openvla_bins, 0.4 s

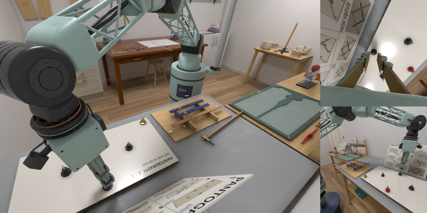R -169 205 438, 5 75 66, -74 -41 53, 30. Base. Camera 512, 3 -81 -58

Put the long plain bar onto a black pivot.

149 102 133 128 97 106 44 128 128 128
